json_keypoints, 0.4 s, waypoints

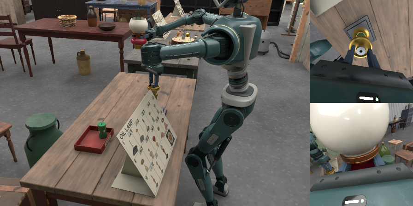R 657 -81 399, 27 96 -1, 96 -27 1, 53. L 399 179 215, 1 1 -100, 91 -42 0, 36. Base. Camera -212 1355 805, 40 -78 -48, -89 -46 1
{"right": {"points": [624.4, -196.4, 400.6, 621.3, -71.0, 398.7, 691.8, -90.6, 399.5]}, "left": {"points": [397.7, 178.2, 335.3, 424.0, 167.1, 215.4, 373.2, 190.6, 215.1]}, "base": [0.0, 0.0, 0.000]}

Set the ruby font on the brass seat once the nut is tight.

{"right": {"points": [623.7, -196.3, 402.6, 622.2, -71.3, 401.0, 689.6, -90.1, 401.8]}, "left": {"points": [396.2, 179.1, 334.9, 425.5, 182.7, 215.3, 370.0, 175.8, 214.6]}}
